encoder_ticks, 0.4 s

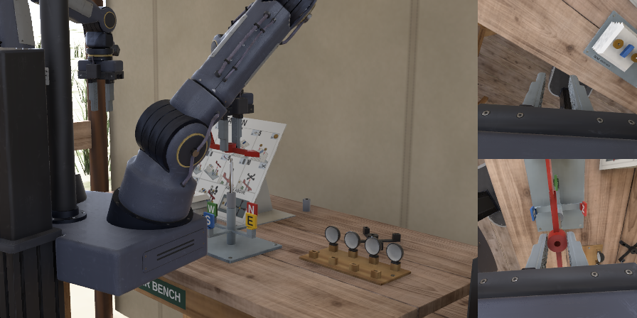R joints 14 33 49 106 -44 71 -20, 407 -100 251, 0 -1 -100, 97 -26 0, 27. L joints -22 9 -29 101 -17 70 12, 402 299 315, 0 0 -100, 21 -98 0, 34. Torso joints 576. Base. Camera -960 -997 533, 83 53 -19, 54 -84 0
2203,2419,2601,3259,1548,2853,1819,27,1793,2147,1721,3201,1857,2839,2182,34,576,0,0,2048

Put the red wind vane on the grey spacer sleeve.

2205,2429,2590,3264,1534,2840,1821,0,1793,2147,1721,3202,1856,2839,2183,34,576,0,0,2048
